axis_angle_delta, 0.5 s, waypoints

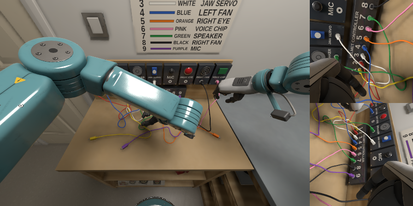R 490 -272 195, 35 -24 -90, 57 82 0, 11, tips 15 28 124, 16 65 125, 6 43 74. L 436 44 130, -1 64 -77, -100 -3 -1, 11, tips 15 -29 124, 16 -66 125, 6 -43 74. Base. Head 0 46. Camera 177 0 493, 70 0 -72, 0 -100 0

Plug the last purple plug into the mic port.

right position: 0.0 0.0 0.1; gripper: 1.1; thumb: 0.0 0.0 0.0; index: -0.1 0.0 0.0; middle: 0.0 -0.1 0.0
left position: -5.4 8.5 -5.8; rotation: -0.10 -0.02 1.00 37.7; gripper: 1.1; thumb: 0.0 -0.1 0.0; index: 0.0 0.0 0.0; middle: 0.0 0.1 0.0
base: 0.0 0.0 0.0
head: 0.1 0.0
